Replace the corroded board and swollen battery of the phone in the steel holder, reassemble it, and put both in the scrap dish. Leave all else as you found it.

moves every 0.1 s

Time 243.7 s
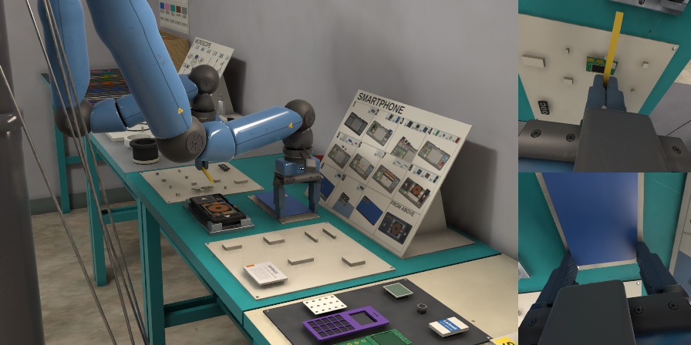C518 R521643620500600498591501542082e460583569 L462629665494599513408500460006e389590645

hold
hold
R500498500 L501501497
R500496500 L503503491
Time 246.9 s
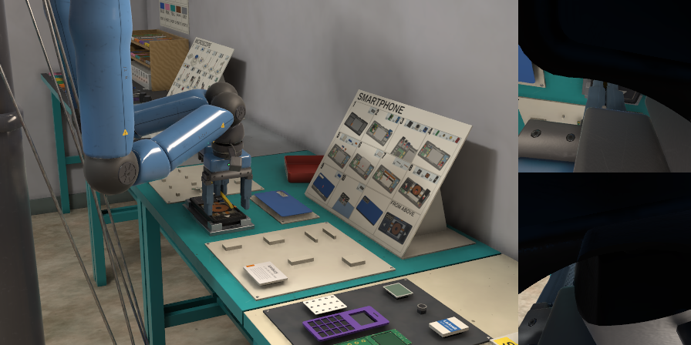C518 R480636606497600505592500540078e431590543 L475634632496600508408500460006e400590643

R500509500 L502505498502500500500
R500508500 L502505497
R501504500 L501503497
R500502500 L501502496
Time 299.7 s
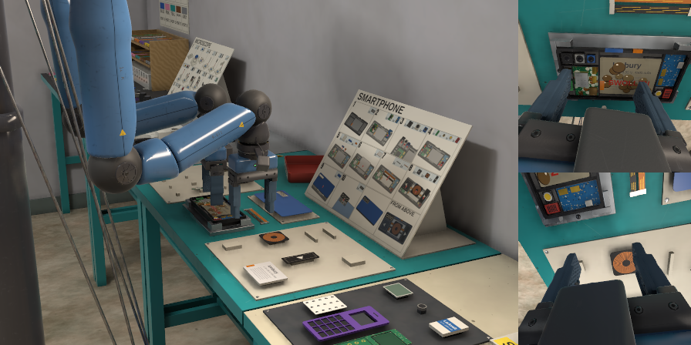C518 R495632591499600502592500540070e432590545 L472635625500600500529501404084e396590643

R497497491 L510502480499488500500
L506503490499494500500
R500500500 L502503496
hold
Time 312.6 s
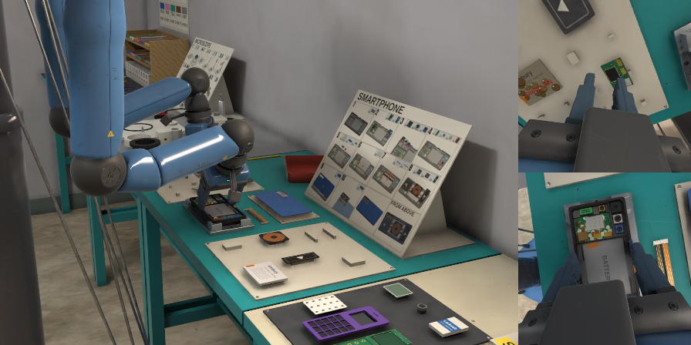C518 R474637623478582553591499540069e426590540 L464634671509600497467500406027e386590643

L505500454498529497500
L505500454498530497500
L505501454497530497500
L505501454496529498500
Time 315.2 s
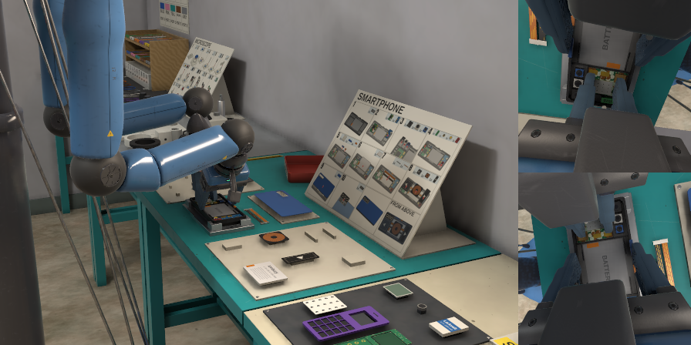C518 R474637623478582553592499540069e426590540 L467639632508598482408500460026e384590645

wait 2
L502505501500500501474
L502504500
L502503500
hold
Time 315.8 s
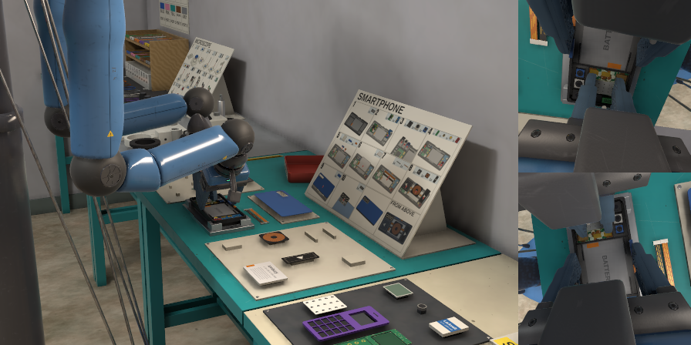C518 R474637623478582553591499540069e426590540 L468639632508598483408500460024e384590645

L501502500
hold
L501501500
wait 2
L501499500
L501498500
L501497500
L501495500
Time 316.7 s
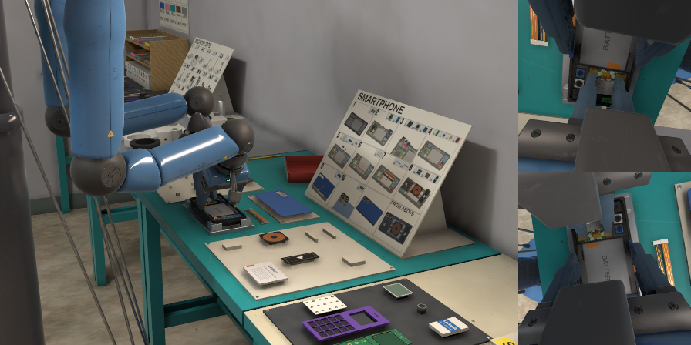C518 R474637623478582553591499540069e426590540 L468638632507598483408500460023e384590645

L501497501
L501498501
hold
L501500500
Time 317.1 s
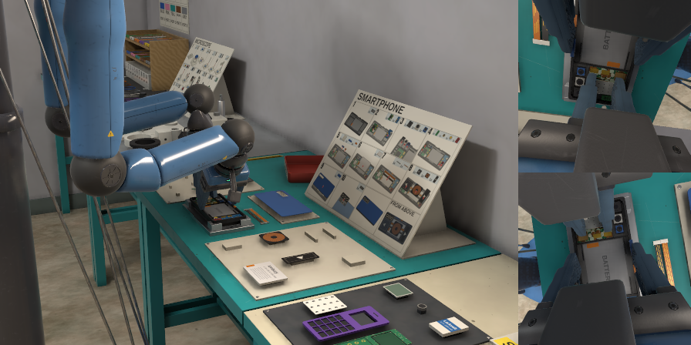C518 R474637623478582553591499540069e426590540 L468637632507598483408500460023e384590645

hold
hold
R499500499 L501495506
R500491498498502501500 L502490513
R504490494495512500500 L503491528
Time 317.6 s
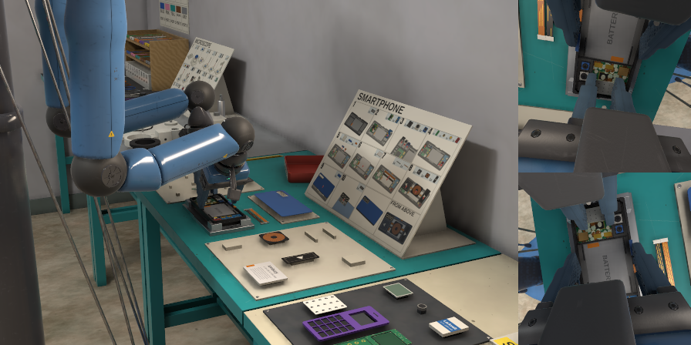C518 R474635623478583552592500539070e426590540 L468635635507598482408499460023e385590645

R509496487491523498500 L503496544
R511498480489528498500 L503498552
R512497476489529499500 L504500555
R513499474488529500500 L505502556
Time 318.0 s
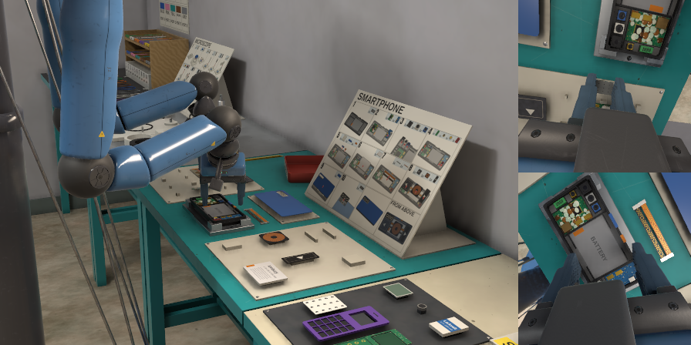C518 R478633614499590543600501501070e421589535 L469634656507598482408499460023e390590645

R513501474488530501500 L505503556
R513501474489530503500 L504508554
R512500473489529504500 L503514548
R510499473489529505500 L502517530
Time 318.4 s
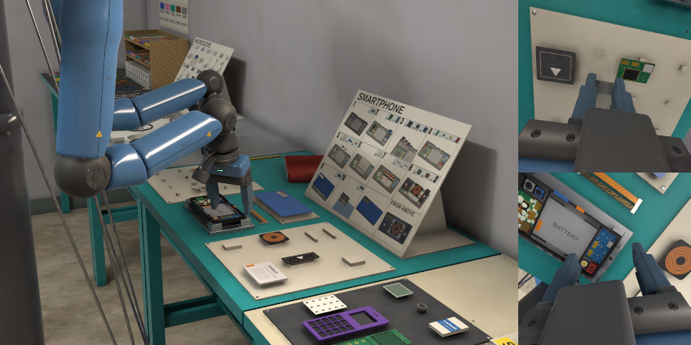C518 R484634604510596527592501462070e420589534 L471636677507598482408499460023e399590650

R509499474490529506500 L501517513
R509498473491529507500 L501512504
R509497473492529508500 L500506500
R508496476493528508500 L500502500
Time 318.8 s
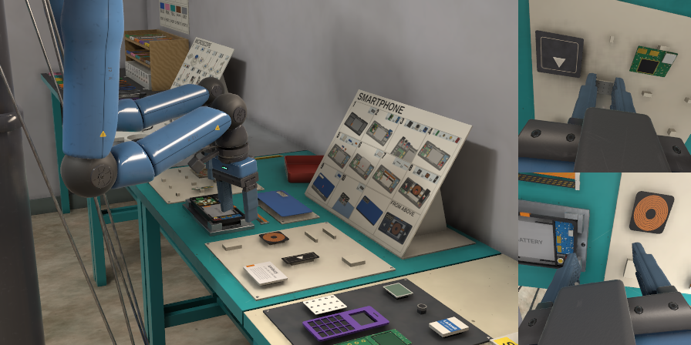C518 R488632591507600507562501422070e423589538 L471642683507598483408499460023e400590651

R507497478494524508500 L500501500
R505497484497516505500
R503498490499507502500
R501499496499502501500
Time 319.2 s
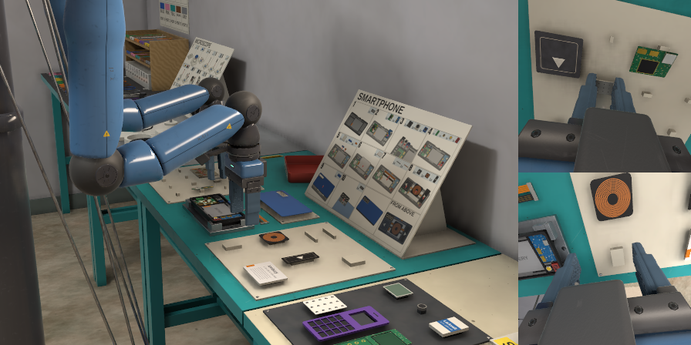C518 R491631584500600501540500409070e425590541 L471642683507598483408499460023e400590651

hold
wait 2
L500501500500500500510
L500501500500500500508
hold
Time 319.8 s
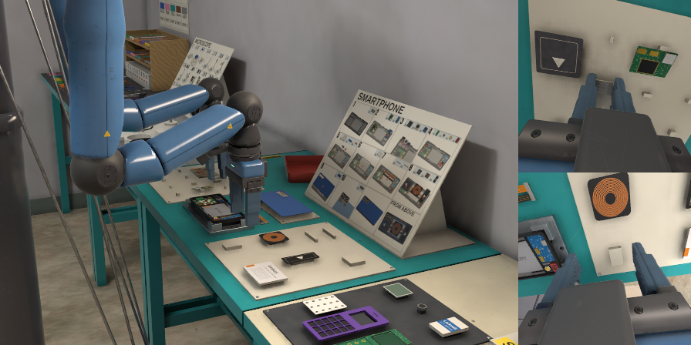C518 R491631583500600500540500408070e425590541 L471642683507598483408499460023e400590651

hold
hold
hold
L500498500
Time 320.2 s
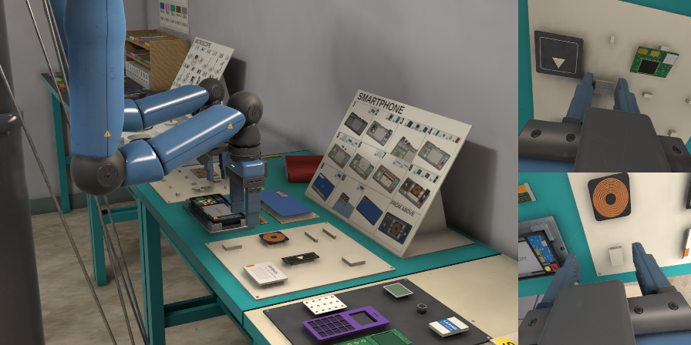C518 R491631583500600500540500408070e425590541 L471642683507598483408499460031e400590651

L500496500
L500493500
L500490500
L500491500
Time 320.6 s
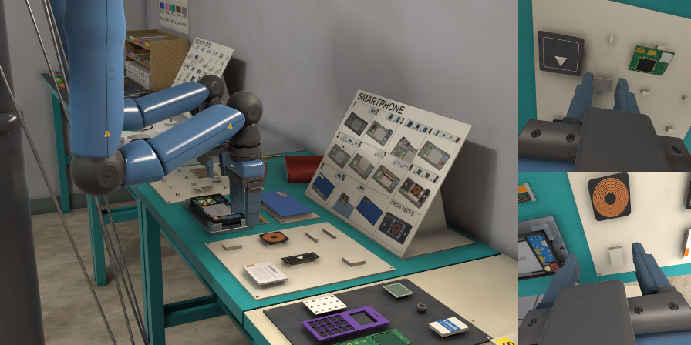C518 R491631583500600500540500408070e425590541 L471640683507598483408499460031e400590651

hold
hold
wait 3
L499500499
hold
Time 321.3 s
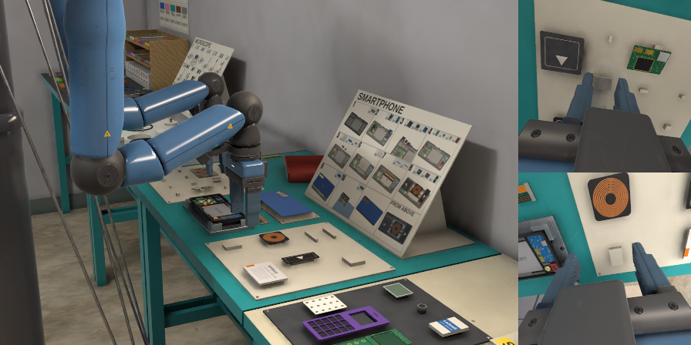C518 R491631583500600500540500408070e425590541 L471639683507598483408499460031e400590651

hold
hold
L500495499500498500487
L499491496500495500500
L498490485501488501500
